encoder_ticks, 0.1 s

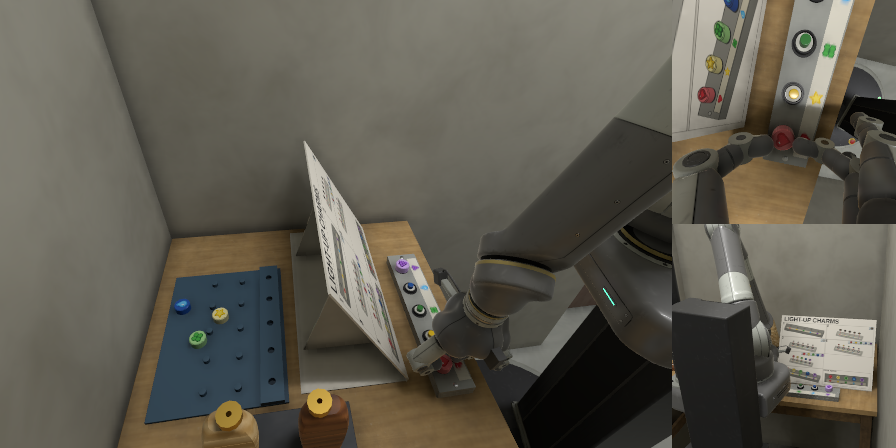R joints -50 31 -27 143 33 12 146, 362 103 860, 6 -11 -99, -93 -38 -1, 22, tips 0 -25 157, 30 95 176, 0 20 159, -30 95 176. Torso joints 807. Base. Camera 559 452 1451, 2 -77 -64, -100 -6 4
1474,2398,1746,3678,2427,2188,3712,22,0,-25,157,30,95,176,0,20,159,-30,95,176,807,0,0,2048

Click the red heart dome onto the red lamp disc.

1472,2401,1746,3677,2427,2188,3713,24,0,-26,156,30,95,177,0,22,158,-30,95,176,807,0,0,2048
